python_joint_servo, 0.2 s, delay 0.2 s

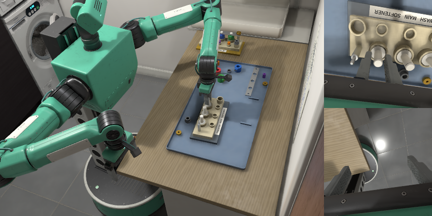R joints 140 71 -120 120 -68 98 -134, 440 -372 246, 0 0 -100, 0 -100 0, 110. L joints 101 44 -103 117 -85 81 -101, 506 169 83, 0 0 -100, 14 -99 0, 25. Torso joints 579. Base. Camera 956 -796 1161, -42 56 -72, 86 49 -12
right.servo_j([2.444, 1.243, -2.091, 2.095, -1.189, 1.715, -2.333])
right.gripper.move(0.110)
left.servo_j([1.767, 0.763, -1.799, 2.035, -1.487, 1.421, -1.755])
left.gripper.move(0.025)
torso.move(0.579)
base.move(0.000, 0.000, 0.000)

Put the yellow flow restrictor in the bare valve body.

left.servo_j([1.787, 0.762, -1.801, 2.036, -1.470, 1.425, -1.756])
left.gripper.move(0.030)
